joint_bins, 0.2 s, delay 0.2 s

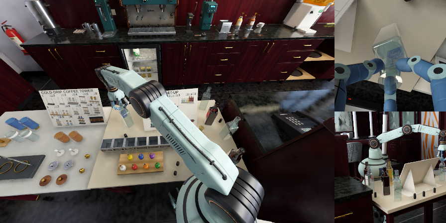R joints -22 59 41 -2 75 -38, 633 252 978, 0 0 -100, 50 87 0, 21, tips 0 -19 145, 16 9 144, -16 9 144. Torso joints 305. Base. Camera 39 179 1552, 58 -26 -77, -41 -91 0

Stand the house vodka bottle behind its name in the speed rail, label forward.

125 124 127 125 136 117 11 128 128 128 128 128 128 128 128 128 128 128 128 128
